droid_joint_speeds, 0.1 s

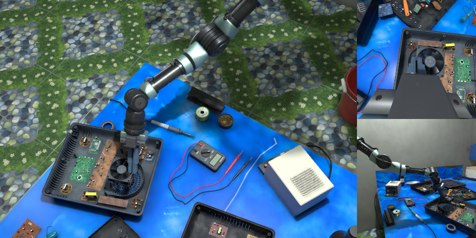R joints -15 46 -18 38 39 -58 -50, 610 319 744, 23 52 -82, 92 -40 0, 4. Torso joints 577. Camera 529 906 1916, -7 -53 -84, -98 20 -4

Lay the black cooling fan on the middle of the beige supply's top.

[-0.03, 0.03, 0.03, -0.12, 0.02, 0.06, -0.07, 1.00, 0.034]
